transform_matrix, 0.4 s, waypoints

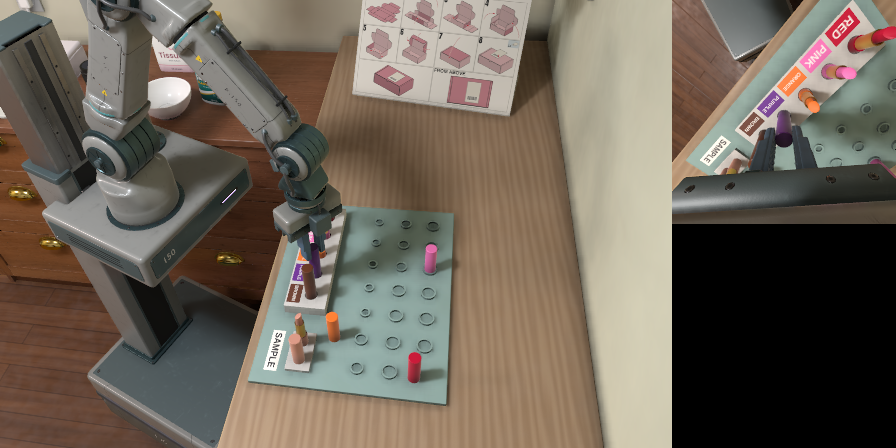R 479 16 102, 0 -1 -100, 34 94 -1, 20. Camera 927 -548 912, -39 57 -72, 86 51 -6
matrix: -0.939 0.345 -0.004 0.479 0.345 0.939 -0.007 0.016 0.001 -0.008 -1.000 0.102; gripper: 0.020

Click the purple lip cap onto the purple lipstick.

matrix: -0.939 0.344 -0.004 0.479 0.344 0.939 -0.010 0.016 0.000 -0.011 -1.000 0.102; gripper: 0.037
